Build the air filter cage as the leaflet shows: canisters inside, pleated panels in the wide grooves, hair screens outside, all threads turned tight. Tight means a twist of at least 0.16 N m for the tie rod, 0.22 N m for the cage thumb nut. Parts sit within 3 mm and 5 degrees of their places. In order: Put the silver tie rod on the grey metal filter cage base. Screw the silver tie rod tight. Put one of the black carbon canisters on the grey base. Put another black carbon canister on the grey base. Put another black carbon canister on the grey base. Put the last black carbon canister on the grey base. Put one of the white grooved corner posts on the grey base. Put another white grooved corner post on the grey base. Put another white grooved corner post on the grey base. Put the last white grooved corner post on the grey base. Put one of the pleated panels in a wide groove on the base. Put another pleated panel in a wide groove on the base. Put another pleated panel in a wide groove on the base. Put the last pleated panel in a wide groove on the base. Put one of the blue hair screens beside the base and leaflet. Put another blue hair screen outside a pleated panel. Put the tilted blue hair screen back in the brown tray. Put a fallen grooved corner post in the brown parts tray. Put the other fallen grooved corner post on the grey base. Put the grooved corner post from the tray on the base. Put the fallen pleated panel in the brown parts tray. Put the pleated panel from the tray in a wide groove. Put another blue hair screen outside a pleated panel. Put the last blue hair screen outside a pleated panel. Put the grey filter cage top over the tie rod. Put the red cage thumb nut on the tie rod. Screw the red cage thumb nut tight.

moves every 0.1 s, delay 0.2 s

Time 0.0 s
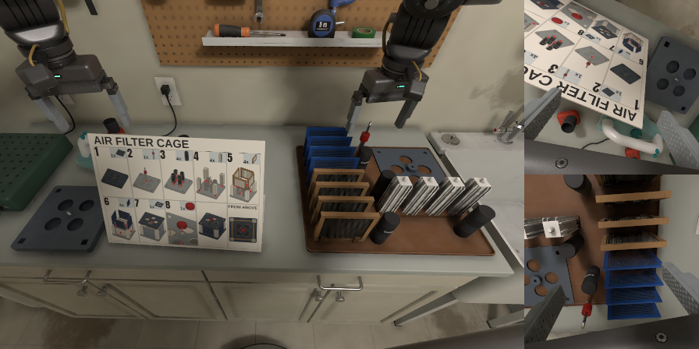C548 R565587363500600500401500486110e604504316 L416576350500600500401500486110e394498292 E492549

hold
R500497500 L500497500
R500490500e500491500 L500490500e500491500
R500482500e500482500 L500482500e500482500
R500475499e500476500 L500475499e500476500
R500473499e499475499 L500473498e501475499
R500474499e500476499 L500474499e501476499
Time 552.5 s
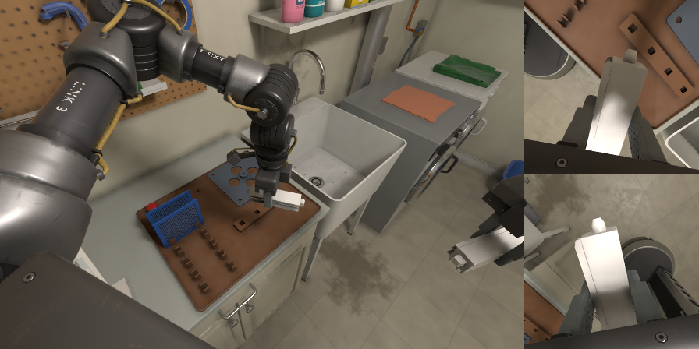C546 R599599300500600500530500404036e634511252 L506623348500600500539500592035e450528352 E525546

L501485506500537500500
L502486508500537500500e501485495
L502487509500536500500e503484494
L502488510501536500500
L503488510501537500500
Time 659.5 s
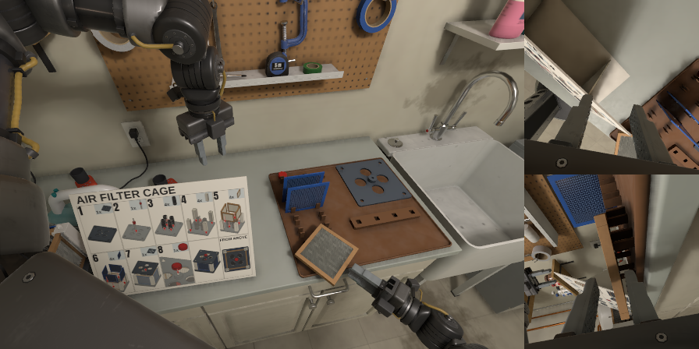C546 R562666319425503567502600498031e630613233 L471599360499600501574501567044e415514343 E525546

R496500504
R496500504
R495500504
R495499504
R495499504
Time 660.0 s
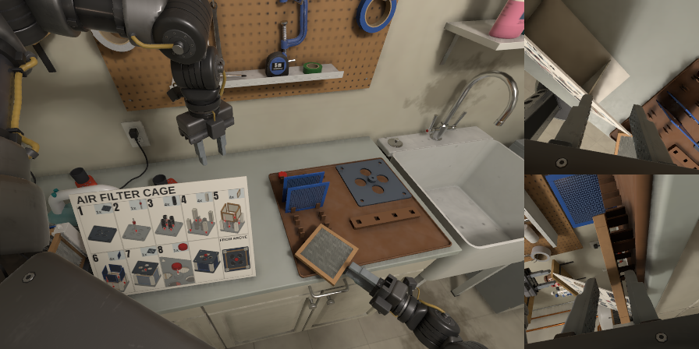C546 R560666321425503567502600498031e629614234 L471599360499600501574501567044e415514343 E525546

R496500504
R496500504
R496500504
R496500504
R496500504
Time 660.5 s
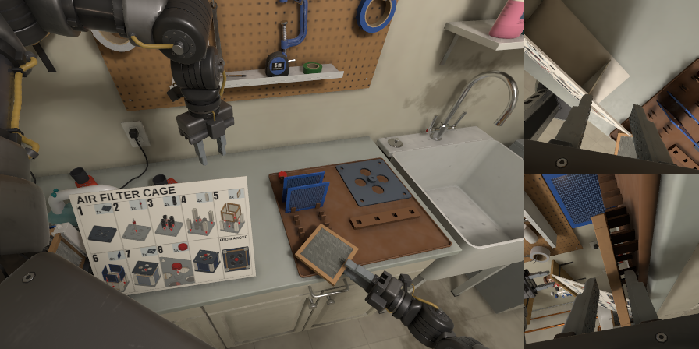C546 R558666323425503567502600498031e627615236 L471599360499600501574501567044e415514343 E525546

R495500504
R495500504
R496500504
R496500503
R497500502
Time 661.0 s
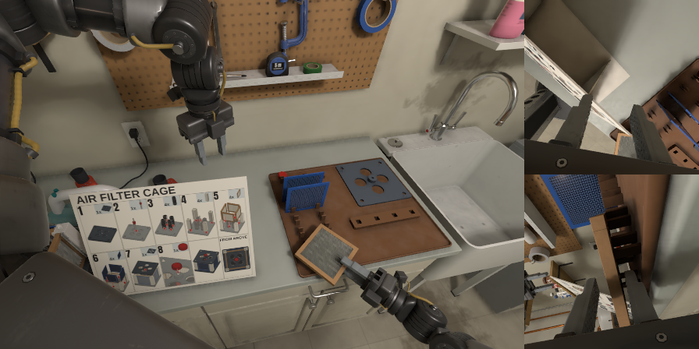C546 R556666325425503567502600498031e626615238 L471599360499600501574501567044e415514343 E525546

R498500501
hold
hold
R500501500500500500469
hold
R500501500
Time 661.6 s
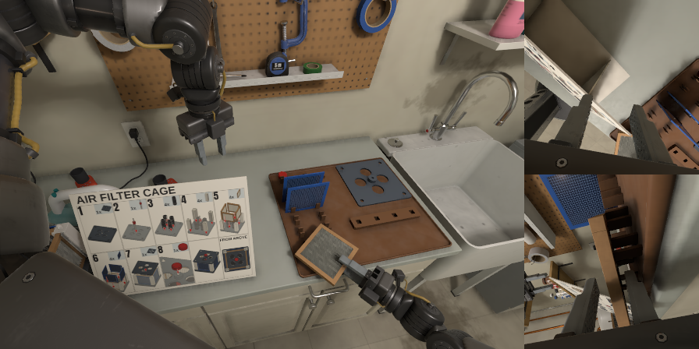C546 R555666326426503567502600498031e625616238 L471599360499600501574501567044e415514343 E525546

hold
hold
R499491500
R499480500e512486502
R500472500
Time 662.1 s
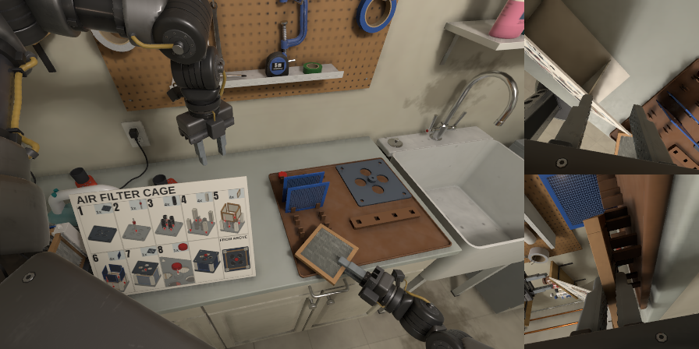C546 R555665326426503567502600498011e625615238 L471599360499600501574501567044e415514343 E525546

R500472501
R498475502498501498500
R498478504495503494500
R498482505490505490500
R498485506486507487500
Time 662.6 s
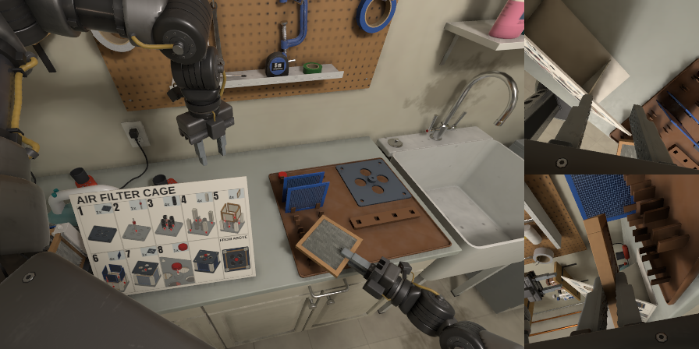C546 R554652327427508568506600494011e633606239 L471599360499600501574501567044e415514343 E525546

R498485506484509485500
R498485505484509485500e510466519
R499486504483508486500
R499486505482508487500
R499485505482509487500
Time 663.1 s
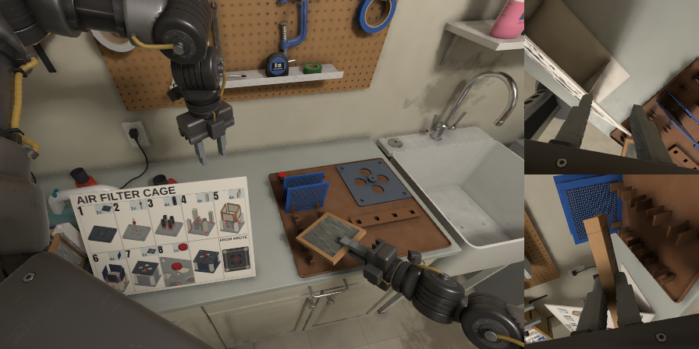C546 R553645329443543571526590466011e640590246 L471599360499600501574501567044e415514343 E525546

R499485504482509487500
R499484504482509488500
R499484504481509488500
R499484504480509489500e462439552
R498485505479509489500
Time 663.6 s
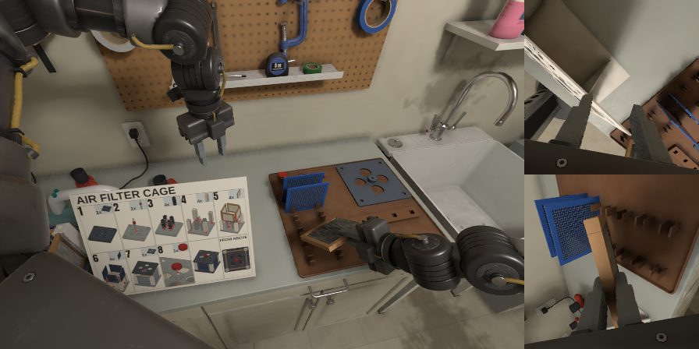C546 R553637331466573559536569436011e633567267 L471599360499600501574501567044e415514343 E525546

R496488506479509490500
R494491508479510490500
R493494509478510491500
R492496509478510492500
R491499509478509493500
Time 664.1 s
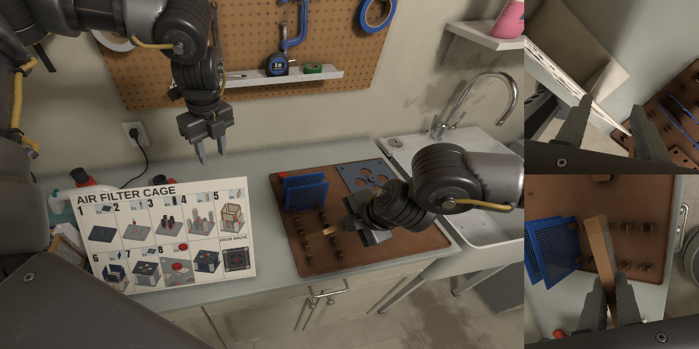C546 R551632335488594533532535412011e611544288 L471599360499600501574501567044e415514343 E525546

R490500509480509494500
R489502509483508496500
R490503509488505497500e457495513
R492508509493503498500e466497509
R494512508e480502505
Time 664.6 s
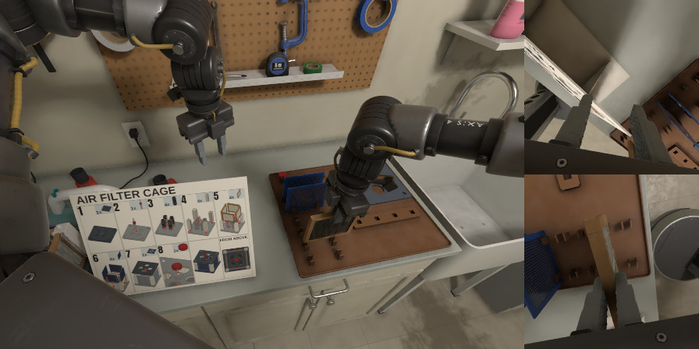C546 R546632339500600502521502402011e587541297 L471599360499600501574501567044e415514343 E525546

R496516504
R499515502
R501510501
hold
hold
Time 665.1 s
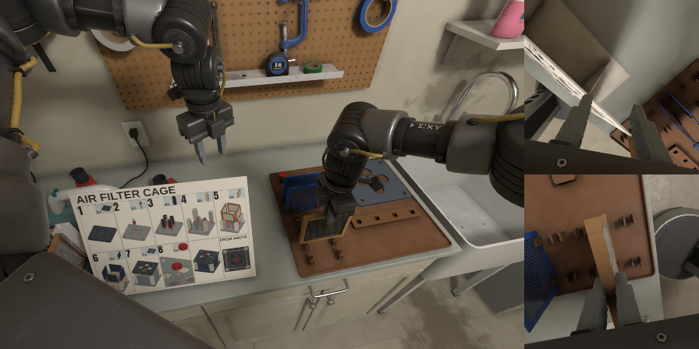C546 R545638342500600500520500402011e581544299 L471599360499600501574501567044e415513343 E525546

R499499499
hold
R500501500
R500503501
R500505502
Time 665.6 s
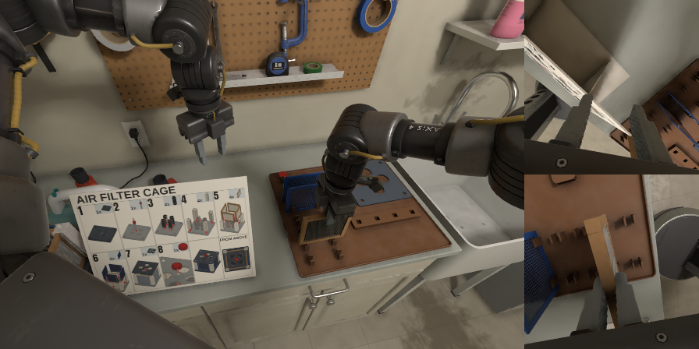C546 R545638342500600500520500402011e581544299 L471599360499600501574500567044e415513343 E525546

R500505502
R500506500
R500506499
R501506499
R501505500
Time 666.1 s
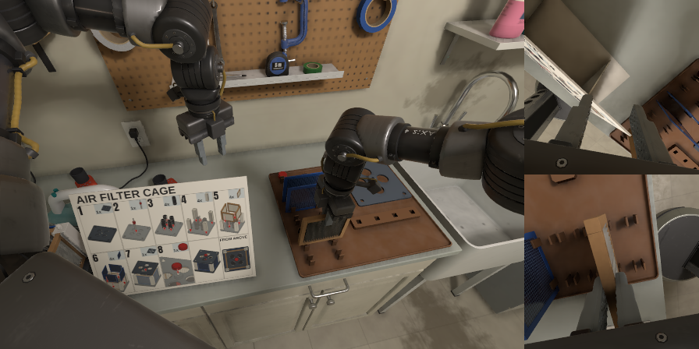C546 R545641342500600500520500402011e580546300 L471599360499600501574501567044e415513343 E525546

R500506500
R500506500
R500505500
R500505500
R500506500
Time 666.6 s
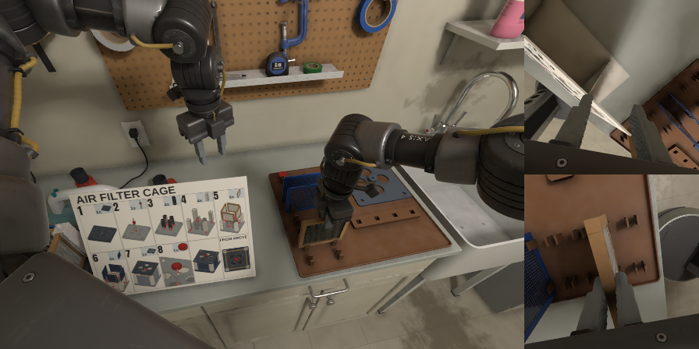C546 R545644342500600500520500402011e580549300 L471599360499600501574501567044e415513343 E525546

R500506500
R500506499
R500505499
R500505500
R500505500
